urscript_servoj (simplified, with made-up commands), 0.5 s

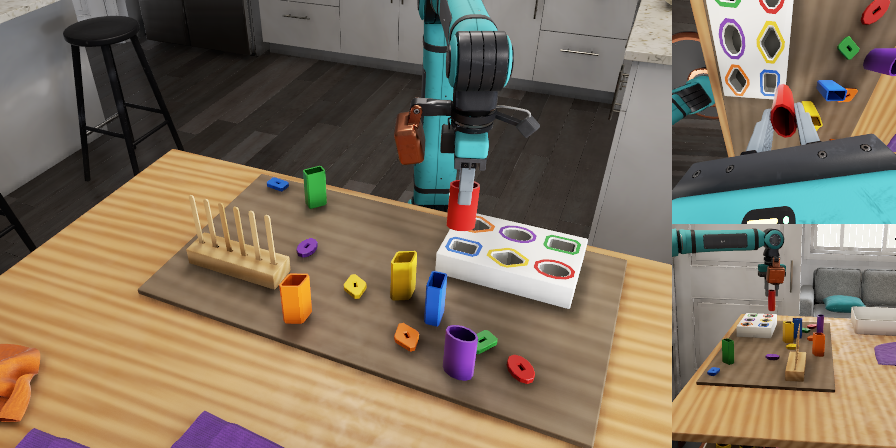R joints -35 -8 96 -1 92 95, 479 291 1072, 1 -1 -100, 86 50 0, 29. Camera 1287 686 1652, -62 -52 -59, -62 78 -4
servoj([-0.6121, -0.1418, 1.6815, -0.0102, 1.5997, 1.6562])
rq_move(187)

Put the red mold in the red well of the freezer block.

servoj([-0.8716, -0.0724, 1.6692, -0.0073, 1.5453, 2.1925])
rq_move(210)
